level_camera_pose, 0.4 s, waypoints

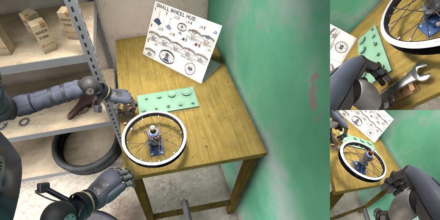R -185 705 293, 15 97 22, 56 -26 79, 40, tips 15 20 124, 21 75 125, 4 74 126, -12 75 122, -27 77 109. L -224 862 701, 2 100 6, -98 3 -22, 25, tips 15 -27 124, 24 -68 125, 7 -67 125, -10 -41 66, -21 -39 60. Base. Camera 897, -5 77 63, 100 6 0
R454676323515597522556474579040t500500500i500500500m500500500r500500500l500500500 L444715425502600506402503478025t500500500i500500500m500500500r500500500l500500500 B500500500

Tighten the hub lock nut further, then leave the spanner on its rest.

R454676323515597521555474579040t500499500r500499500 L444715426501600502402501482025t500499500
